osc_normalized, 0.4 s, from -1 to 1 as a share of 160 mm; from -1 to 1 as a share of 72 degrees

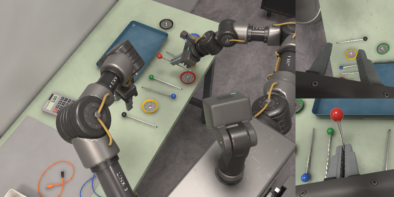R 574 -416 940, 64 33 -69, 46 -89 0, 4. L 487 -51 1142, 0 0 -100, 99 -11 0, 45. Camera -100 374 2199, 42 -38 -83, -75 -66 -7

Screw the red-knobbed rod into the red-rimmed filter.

[-0.292, 0.645, 0.163, 0.145, -0.185, 0.213, 0.99, -0.120, 0.029, -0.001, 0.000, -0.002, 0.620, 0.18]
